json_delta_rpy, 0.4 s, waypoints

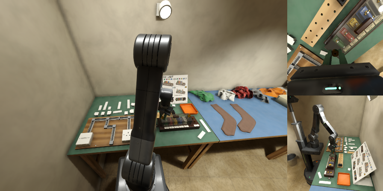R 400 -191 110, 0 -1 -100, -66 -75 0, 21. Base. Camera -82 -7 704, 79 -6 -61, -7 -100 0

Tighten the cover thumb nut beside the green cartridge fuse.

{"arm": {"position": {"x": -0.2, "y": 0.4, "z": -0.5}, "rotation": {"roll": 0.1, "pitch": 0.1, "yaw": -49.8}, "grip": 0.14}, "base": {"forward": 0.0, "left": 0.2, "turn_left": 0.0}}
